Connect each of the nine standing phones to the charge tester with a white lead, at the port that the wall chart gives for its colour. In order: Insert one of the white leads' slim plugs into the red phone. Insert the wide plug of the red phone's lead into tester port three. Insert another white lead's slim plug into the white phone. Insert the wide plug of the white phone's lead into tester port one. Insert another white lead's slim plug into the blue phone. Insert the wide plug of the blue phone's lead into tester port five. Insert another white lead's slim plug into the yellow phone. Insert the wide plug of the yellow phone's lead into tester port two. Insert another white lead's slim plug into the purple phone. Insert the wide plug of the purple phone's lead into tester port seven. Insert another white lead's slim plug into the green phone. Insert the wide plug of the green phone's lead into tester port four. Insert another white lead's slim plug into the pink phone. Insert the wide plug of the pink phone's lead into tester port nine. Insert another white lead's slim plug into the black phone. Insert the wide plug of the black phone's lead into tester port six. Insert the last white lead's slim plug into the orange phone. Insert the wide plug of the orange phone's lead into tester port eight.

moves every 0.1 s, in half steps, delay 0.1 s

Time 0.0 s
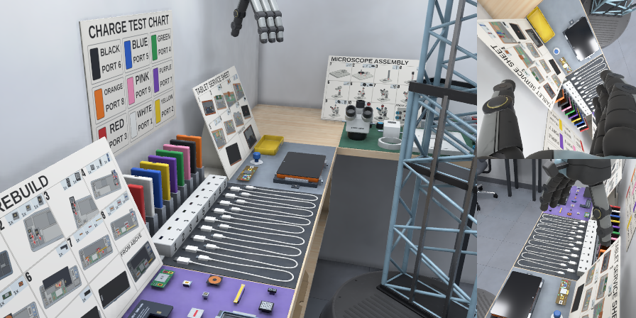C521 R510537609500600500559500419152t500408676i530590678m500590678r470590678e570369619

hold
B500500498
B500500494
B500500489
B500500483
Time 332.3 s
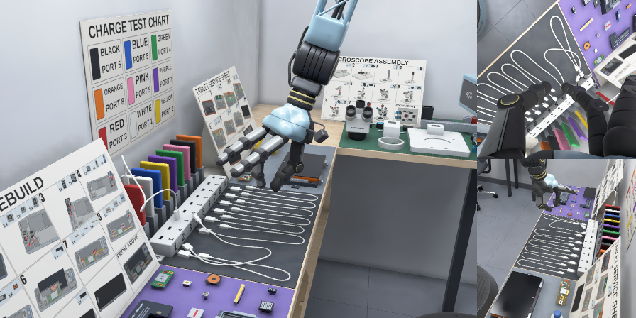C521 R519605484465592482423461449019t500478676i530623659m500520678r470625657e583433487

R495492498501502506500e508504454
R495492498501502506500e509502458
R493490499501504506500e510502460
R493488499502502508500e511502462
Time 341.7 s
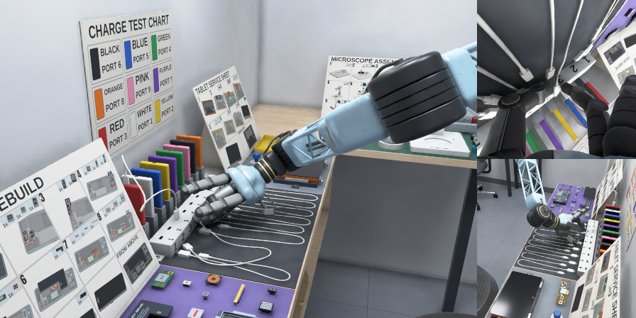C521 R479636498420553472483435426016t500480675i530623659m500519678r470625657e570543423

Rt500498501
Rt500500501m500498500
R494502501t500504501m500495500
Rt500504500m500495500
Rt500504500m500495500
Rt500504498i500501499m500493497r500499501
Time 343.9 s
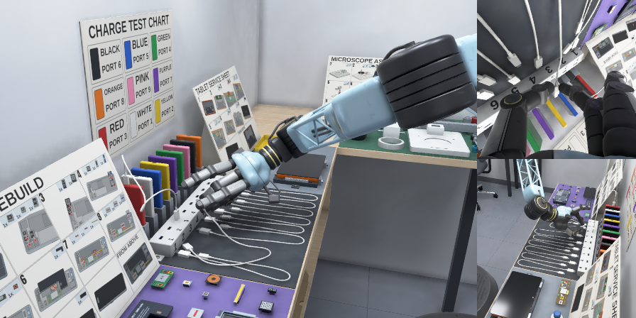C521 R482626497420553472483435426007t500484675i530601675m500514678r470594677e571536420

hold
hold
R492504482502490492500e504506495
R485508460505480484500
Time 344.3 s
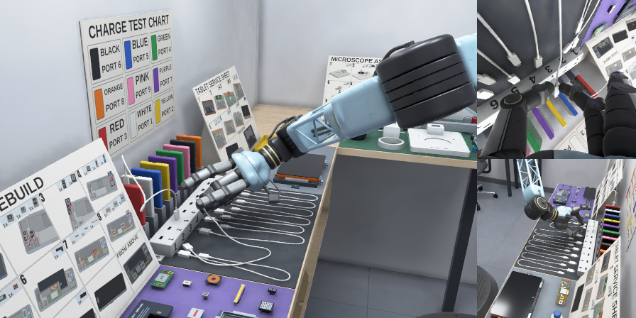C521 R482626497420553472483435426007t500484675i530605672m500514678r470593677e571536420

R482508453507478480500t500512495i500503498m500481491r500502500
R484510456505480481500t500514494m500477489
R479522463503486489500t500516493m500474487
R476536474t500519491m500470484e501524502
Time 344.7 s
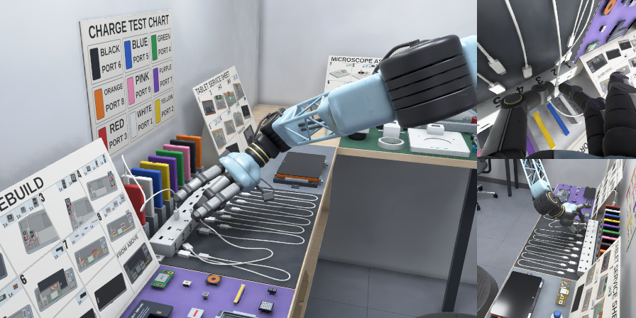C521 R479629488432564463486440421007t500484675i530605672m500514678r470595676e572536419

R482534489t500521490m500467482
R492524498t500523489m500464479
R497514502t500516493m500475486
R497512502m500472483
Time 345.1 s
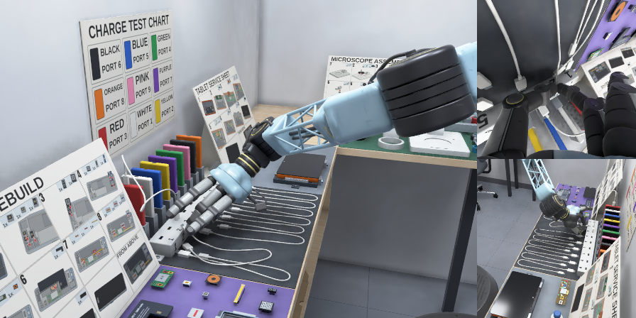C521 R475635484434565462487440421000t500491672i530605672m500508676r470595677e572540420

Rt500513494m500470482
R497506499501500497500m500469481
R497506499
hold
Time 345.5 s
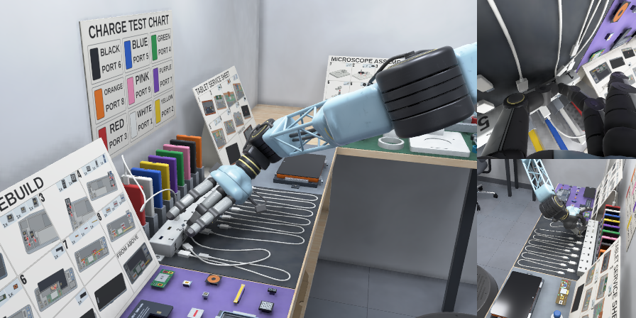C521 R475636484434565462488440421000t500492672i530605672m500509676r470595677e571540420

hold
Rt500510496i500502499m500476487
Rt500503498i500501500m500491496
Rt500499500m500500501
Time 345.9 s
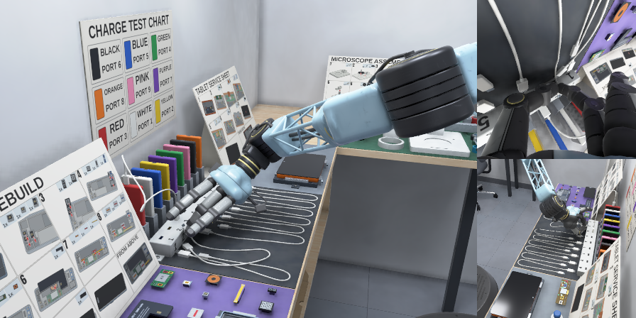C521 R475636484434565462487440421000t500492672i530606672m500509676r470595677e571540420

Ri500499501m500501500
Rt500499500
Rm500501500
Rt500497500m500503500
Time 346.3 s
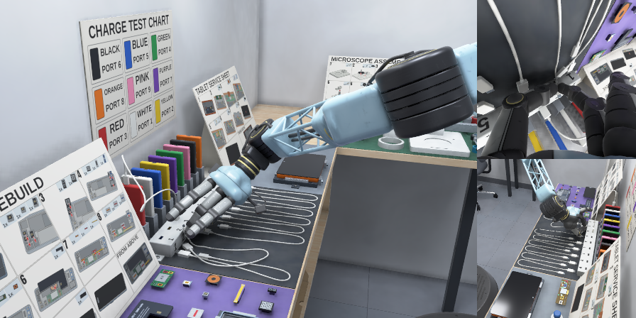C521 R475636484435565462487440421000t500490672i530605672m500511677r470595677e571540420

Rt500493501i500507495m500507500r500510495
Rt500491503i500511493m500510501r500517491
Rt500491503i500514490m500510501r500521487
Ri500513490m500508502r500517487
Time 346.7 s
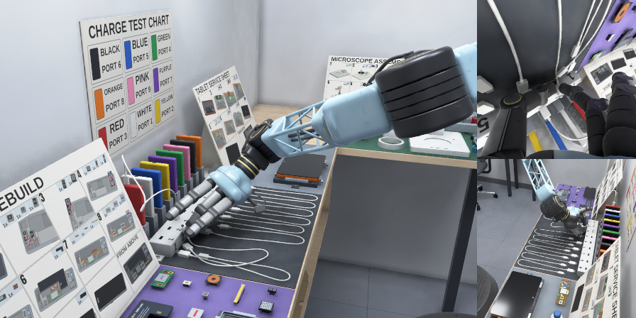C521 R475636484435565462487441421008t500485673i530610669m500516677r470603673e571540420

Rt500495501i500509492m500505501r500510492
Rt500496502i500505496m500500501r500508493
Rt500496502i500505496m500497500r500508493
Rt500496502r500509492
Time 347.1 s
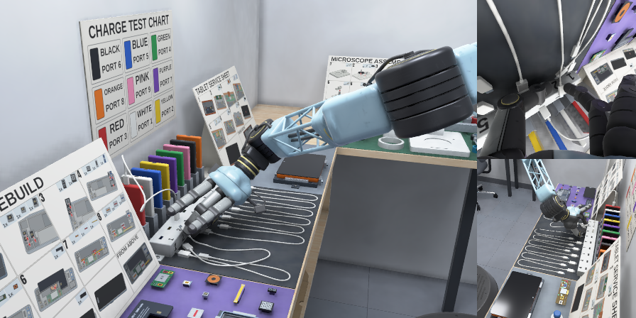C521 R475636484435565462487440421020t500480675i530620661m500524678r470617664e571540420

Rt500496502r500507494
Rr500506494
R502498503t500496501m500499500r500505496
R503496505
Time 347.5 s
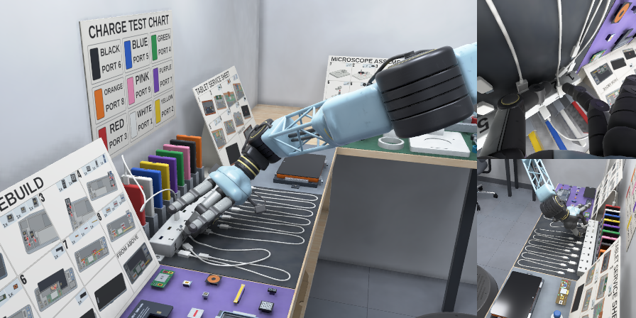C521 R475636484435565462487440421019t500478676i530623659m500521678r470621660e571540420

R508490507
R514486508
R518482511t500501500
R518482511t500502499
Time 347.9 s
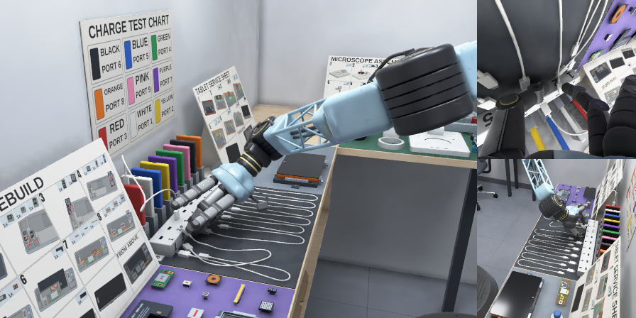C521 R477634485435565462487440421022t500475677i530623659m500520678r470623658e571539420

R513488507
Rt500502499e502504499
R501500502
hold
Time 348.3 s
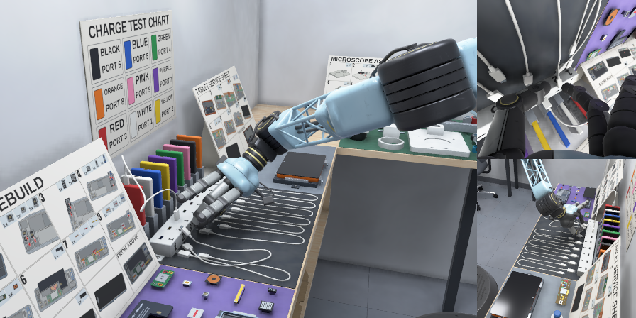C521 R479632487435565462487440421020t500477676i530623659m500520678r470623658e572538420

hold
hold
R495504491506504506500
R491508484513508511500
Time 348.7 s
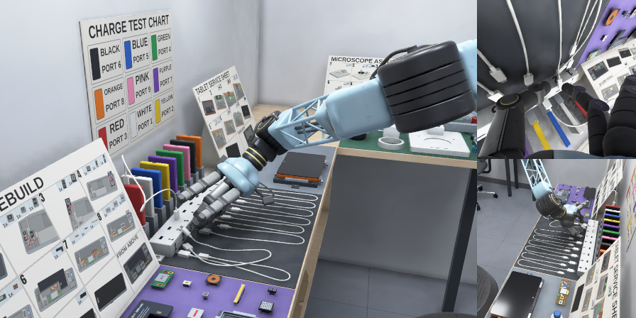C521 R479632487434565462487441421020t500477676i530623659m500520678r470623658e572538420

R491508480517510513500
R490508483514510513500
R488512486509506508500
R485514490
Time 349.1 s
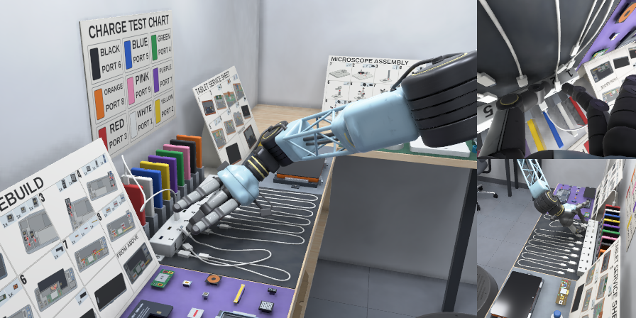C521 R477634483427563473487448416020t500477676i530623659m500520678r470623658e579541412

R486512496e501514502
R489510497e501514502
Rt500499501
R492502498
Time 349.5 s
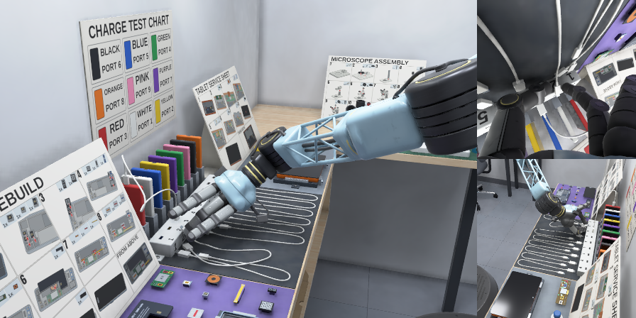C521 R475636482426563474486449415018t500479675i530623659m500520678r470623658e580543411

hold
Rt500497502
Rt500499501m500498500r500501499
R490500499t500503501m500495500
R489502497m500495500
Rt500503501m500495500
